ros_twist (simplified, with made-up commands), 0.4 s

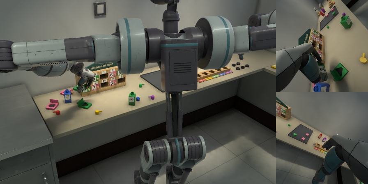R 386 -513 326, -1 0 -100, 97 23 -1, 119, tips 21 -14 152, 30 130 154, 6 130 155. L 438 409 123, 23 25 -94, -72 69 1, 31, tips 21 -23 153, 22 -93 154, 9 -55 79. Camera -1004 349 897, 85 -16 -49, -18 -98 2

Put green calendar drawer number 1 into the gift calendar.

right_twist: {linear: {x: 0.000, y: 0.000, z: 0.000}, angular: {x: 0.00, y: 0.00, z: 0.00}}
right_gripper: {position: 0.119}
right_thumb: {thumb_x: 0.000, thumb_y: 0.000, thumb_z: 0.000}
right_index: {index_x: 0.000, index_y: 0.000, index_z: 0.000}
right_middle: {middle_x: 0.000, middle_y: 0.000, middle_z: 0.000}
left_twist: {linear: {x: 0.104, y: -0.275, z: 0.018}, angular: {x: -0.02, y: 0.00, z: -0.79}}
left_gripper: {position: 0.015}
left_thumb: {thumb_x: 0.000, thumb_y: 0.000, thumb_z: 0.000}
left_index: {index_x: 0.000, index_y: 0.000, index_z: 0.000}
left_middle: {middle_x: 0.000, middle_y: 0.000, middle_z: 0.000}
